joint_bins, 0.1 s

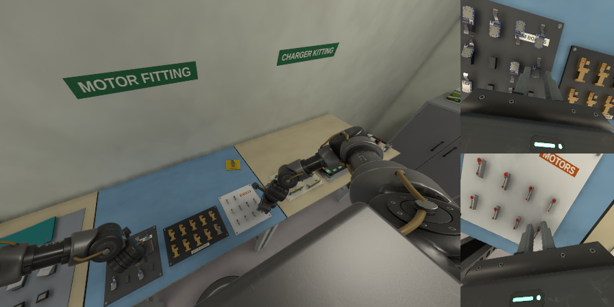R joints 63 54 -120 106 -26 -28 87, 385 -338 25, 19 15 -97, 63 -78 1, 16. L joints 67 28 -120 105 -46 -46 -22, 433 207 36, 31 0 -95, 0 -100 0, 28. Torso joints 905. Base. Camera 123 -35 797, 63 -31 -71, -44 -90 0

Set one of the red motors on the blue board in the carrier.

128 128 128 128 128 128 128 36 128 128 128 128 128 128 128 65 128 128 128 128
